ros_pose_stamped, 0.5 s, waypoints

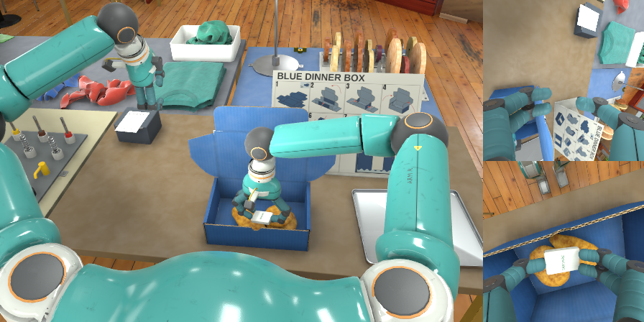R 437 -36 68, 0 2 -100, 28 96 1, 43, tips 0 -32 129, 12 28 130, -12 28 131. L 573 210 340, 45 -3 -89, 89 -3 45, 32, tips 0 25 129, 12 -24 131, -12 -24 130. Base. Camera -196 -77 805, 75 10 -65, 9 -99 -5
right_pose: {position: {x: 0.4367, y: -0.0361, z: 0.0679}, orientation: {x: -0.143, y: -0.990, z: -0.007, w: 0.003}}
right_gripper: {position: 0.0426}
right_thumb: {thumb_x: 0.0000, thumb_y: -0.0320, thumb_z: 0.1295}
right_index: {index_x: 0.0115, index_y: 0.0279, index_z: 0.1302}
right_middle: {middle_x: -0.0115, middle_y: 0.0276, middle_z: 0.1308}
left_pose: {position: {x: 0.5733, y: 0.2097, z: 0.3395}, orientation: {x: 0.702, y: 0.674, z: 0.155, w: 0.172}}
left_gripper: {position: 0.0320}
left_thumb: {thumb_x: 0.0000, thumb_y: 0.0252, thumb_z: 0.1294}
left_index: {index_x: 0.0115, index_y: -0.0239, index_z: 0.1308}
left_middle: {middle_x: -0.0115, middle_y: -0.0239, middle_z: 0.1304}
base: {forward: 0.0000, left: 0.0000, turn_left: 0.000}

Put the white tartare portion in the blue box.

right_pose: {position: {x: 0.4371, y: -0.0358, z: 0.0248}, orientation: {x: -0.143, y: -0.990, z: -0.009, w: 0.002}}
right_gripper: {position: 0.0279}
right_thumb: {thumb_x: 0.0000, thumb_y: -0.0263, thumb_z: 0.1273}
right_index: {index_x: 0.0115, index_y: 0.0227, index_z: 0.1283}
right_middle: {middle_x: -0.0115, middle_y: 0.0215, middle_z: 0.1287}
left_pose: {position: {x: 0.5736, y: 0.2096, z: 0.3396}, orientation: {x: 0.702, y: 0.674, z: 0.155, w: 0.172}}
left_gripper: {position: 0.0323}
left_thumb: {thumb_x: 0.0000, thumb_y: 0.0258, thumb_z: 0.1302}
left_index: {index_x: 0.0115, index_y: -0.0240, index_z: 0.1307}
left_middle: {middle_x: -0.0115, middle_y: -0.0234, middle_z: 0.1303}
base: {forward: 0.0000, left: 0.0001, turn_left: 0.000}
